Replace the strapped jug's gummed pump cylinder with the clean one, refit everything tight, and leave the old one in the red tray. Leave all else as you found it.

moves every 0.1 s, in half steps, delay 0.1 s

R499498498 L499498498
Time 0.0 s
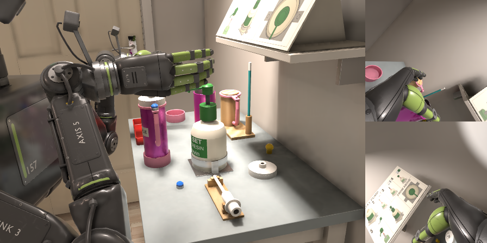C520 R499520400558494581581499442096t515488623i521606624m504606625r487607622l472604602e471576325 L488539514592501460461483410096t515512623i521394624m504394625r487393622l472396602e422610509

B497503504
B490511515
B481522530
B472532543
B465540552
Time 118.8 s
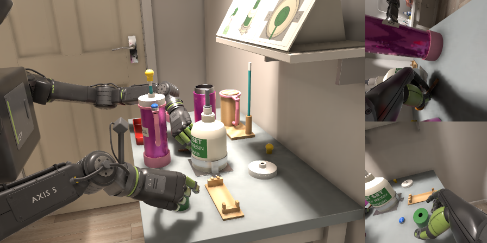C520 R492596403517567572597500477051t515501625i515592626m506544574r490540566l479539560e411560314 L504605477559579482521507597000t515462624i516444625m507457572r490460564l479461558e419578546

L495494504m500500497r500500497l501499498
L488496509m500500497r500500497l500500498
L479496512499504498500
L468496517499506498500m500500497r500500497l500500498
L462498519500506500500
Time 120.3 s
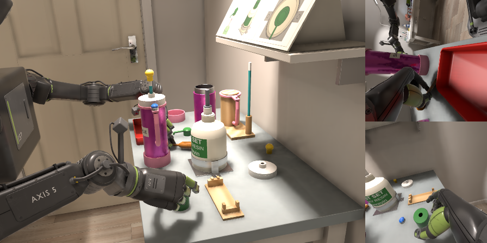C520 R492596403517567572597500477051t515501625i515592626m506544574r490540566l479539560e411560314 L485605488557578476531507595000t515462624i516444625m507455563r490458556l478458551e404578559

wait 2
Lt501495499i501504499
L500498500500498500500t499500500i500501500
Lt500502500i500498500
L498498501500502500500t500504500i499496500
L498498501t500510499i499489499m500500502r500501502l500501501
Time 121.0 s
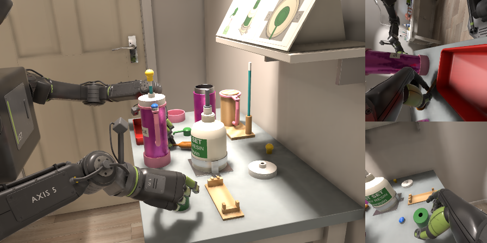C520 R492596403517567572597500477051t515501625i515592626m506544574r490540566l479539560e411560314 L485604488557578476530507595000t515464624i516443626m507455563r490458556l478458551e404578559

L500498500t500515500i499485500m500503504r500502506l501503503
L504496499t500512500m500501507r500500505l500501504
L504496499i500494500m500500504r500501503l500501503
L506496500m499499506r500500502l500501505
L508496499498498501500m499500505r500500502
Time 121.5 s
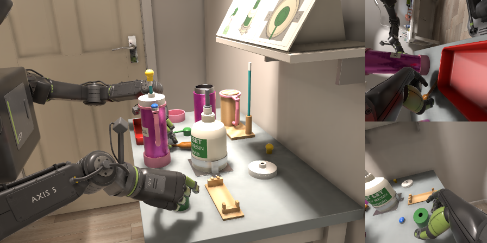C520 R492596403517567572597500477051t515501625i515592626m506544574r490540566l479539560e411560314 L485604487557578475532507595021t515478624i515428626m507457569r490459561l478460554e405578558

L515496494497496503500r500500502l501501504
L522496491495494504500r500500502l501500502
L529498491496494506500r500500502
L531498490494494507500r500500502
L530498488493492505500r500500502
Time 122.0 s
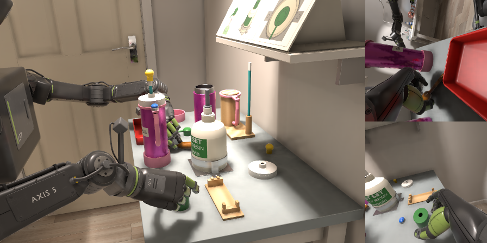C520 R492596403517567572597500477051t515501625i515592626m506544574r490540566l479539560e411560314 L491604486555580475528510595022t515479624i515427625m506457574r490460564l479461559e409579555

L528496489495492504500
L521496494497494503500
L511498496
hold
hold
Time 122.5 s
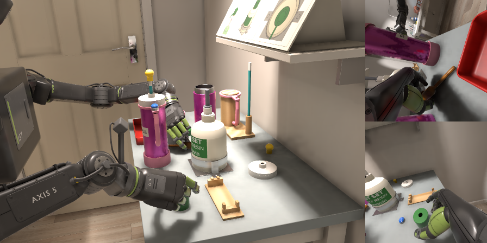C520 R492596403517567572597500477051t515501625i515592626m506544574r490540566l479539560e411560314 L497604483553581475522515596022t515479624i515427625m506457574r490460566l479461559e414579551

hold
L499500503498500501500t500496500i500505500
L500500504
Lt500496500i500505500
Lt500496500i500505500
Li500505500
